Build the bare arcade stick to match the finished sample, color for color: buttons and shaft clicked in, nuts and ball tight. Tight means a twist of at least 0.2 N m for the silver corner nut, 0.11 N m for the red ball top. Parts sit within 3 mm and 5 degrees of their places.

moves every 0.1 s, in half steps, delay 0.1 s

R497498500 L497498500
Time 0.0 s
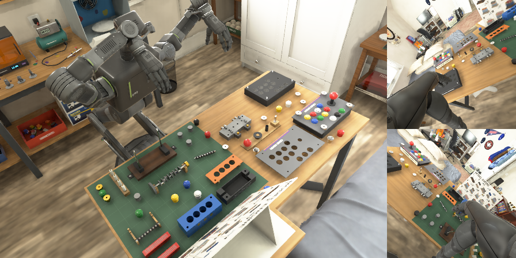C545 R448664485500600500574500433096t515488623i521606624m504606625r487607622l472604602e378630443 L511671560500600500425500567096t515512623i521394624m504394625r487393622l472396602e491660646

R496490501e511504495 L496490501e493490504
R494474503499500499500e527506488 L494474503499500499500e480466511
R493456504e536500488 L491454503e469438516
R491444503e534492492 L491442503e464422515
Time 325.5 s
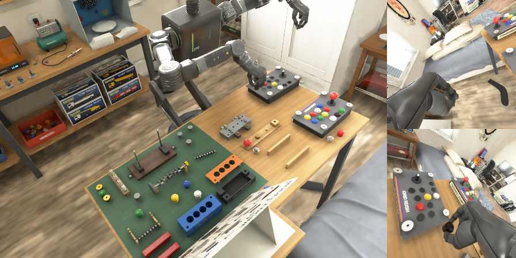C545 R557705522500600501596500473012t515528624i515567625m507544565r490542558l478541552e463661491 L625685617500600500416500554000t512456621i524452625m507447626r490458561l478460555e587674698

R582500536501504498500e586492536
R582502536499506497500
R582506536499506497500
R579512534498506499500
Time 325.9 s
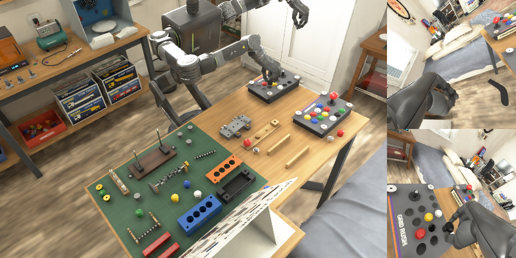C545 R575705530500600501595500470012t515528624i515567625m507544565r490542558l478541552e482660498 L625685617500600500416500554000t512456621i524452625m507447626r490458561l478460555e587674698

R573518532
R560522529501504498500
R543520519499506497500
R522514510
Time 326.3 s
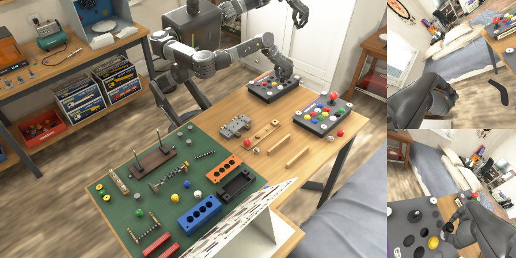C545 R590709536500600501594500467012t515528624i515567625m507544565r490542558l478541552e496663507 L625685618500600500416500554000t512456621i524452625m507447626r490458561l478460555e587674698

R507506504
hold
hold
hold
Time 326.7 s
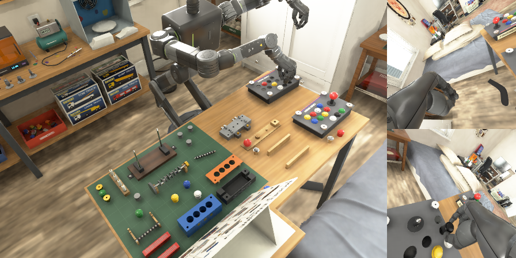C545 R594711537501600500594499465012t515528624i515567625m507544565r490542558l478541552e499664510 L625685617500600500416500554000t512456621i524452625m507447626r490458561l478460555e587674698

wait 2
R496496499
hold
R496494499 Lm499502499
hold
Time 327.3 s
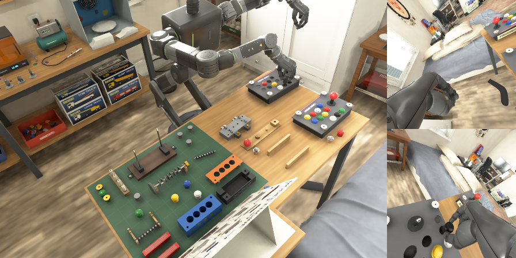C545 R593711537501600500594499465012t515528624i515567625m507544565r490542558l478541552e498664510 L625685617500600500416500554000t512456621i524452625m507447626r490458561l478460555e587674698

hold
R497498501
R497500501t499506498i501493498
R496506502e507496504
R496514502502500501500
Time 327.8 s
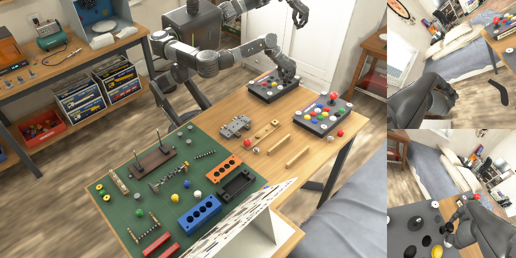C545 R593711537501600500594499465012t515528624i515566625m507544565r490542558l478541552e498664510 L625685617500600500416500554000t512456621i524452625m506447626r490458561l478460555e587674698

R499516502
R497516501500500500500 Lm500502498
R497514501
R497512501
